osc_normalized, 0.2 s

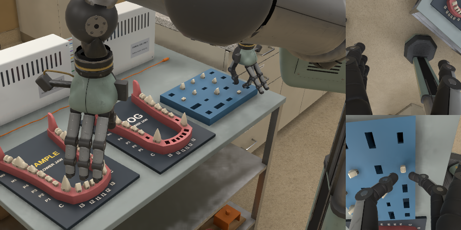R 184 -605 78, 0 0 -100, -86 50 0, 18, tips 0 -19 145, 23 97 134, 0 17 147, -23 102 129. L 425 316 403, 0 0 -100, 0 -100 0, 126, tips 0 76 145, 23 -74 147, 0 -74 147, -23 -74 147. Base. Camera 203 929 882, 13 -83 -54, -98 -18 5

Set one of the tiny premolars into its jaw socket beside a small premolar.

[0.005, -0.004, -0.080, 0.000, 0.000, 0.000, 0.72, 0.000, 0.000, 0.000, 0.000, 0.000, 0.000, 0.000, 0.000, 0.000, 0.000, 0.000, 0.000, 0.000, 0.000, 0.000, 0.000, 0.000, 0.000, -1.00, 0.000, 0.000, 0.000, 0.000, 0.000, 0.000, 0.000, 0.000, 0.000, 0.000, 0.000, 0.000, 0.000, 0.000, 0.000]
